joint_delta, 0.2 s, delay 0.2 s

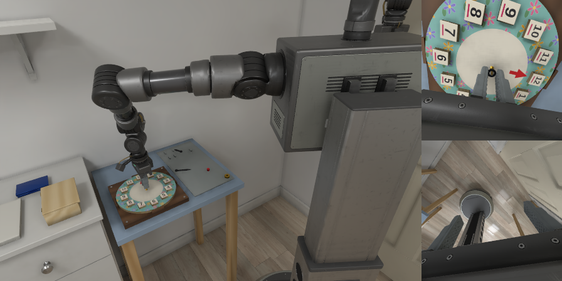R joints -31 139 43 113 -72 37 150, 453 -358 487, 0 0 -100, 0 -100 0, 110. L joints 37 91 -88 94 -39 -2 33, 233 654 63, 0 0 -100, 86 52 0, 15. Torso joints 913. Camera -621 376 755, 86 -1 -50, -3 -100 -4

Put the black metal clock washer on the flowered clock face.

L487479491476522500497485
